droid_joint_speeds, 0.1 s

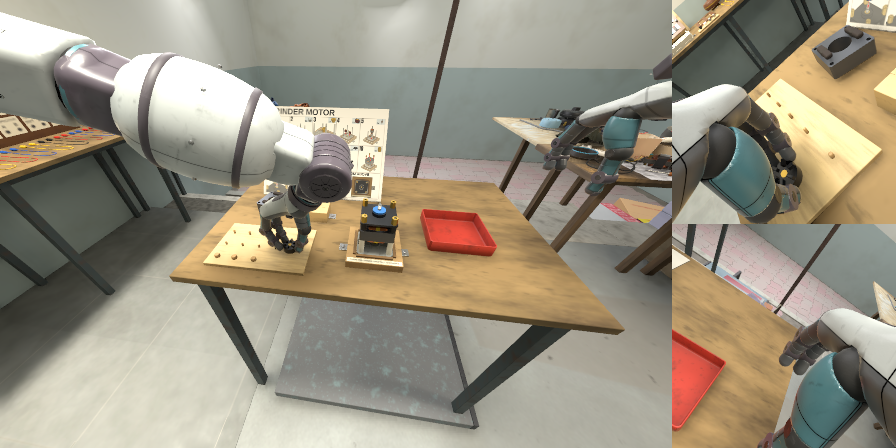R joints -13 105 65 108 83 -71 37, 727 -449 219, -1 0 -100, 100 -5 -1, 90, tips 22 3 153, 34 113 155, 9 113 154. L joints 153 32 -120 120 85 -99 152, 658 150 46, 0 0 -100, -32 -95 0, 26, tips 21 -33 153, 33 -80 155, 9 -79 155. Torso joints 277. Base. Head 4 38. Camera 265 7 418, 79 6 -61, 7 -100 0

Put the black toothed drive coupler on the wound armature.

[-0.02, 0.00, -0.01, -0.01, -0.01, 0.02, 0.00, 0.24, 0.000, 0.000, 0.000, 0.000, 0.000, 0.000, 0.000, 0.000, 0.000, 0.20, -0.20, 0.15, -0.18, 0.33, -0.11, -0.09, 0.91, 0.000, 0.000, 0.000, 0.000, 0.000, 0.000, 0.000, 0.000, 0.000, 0.007, 0.000, 0.000, 0.00, 0.00, 0.00]
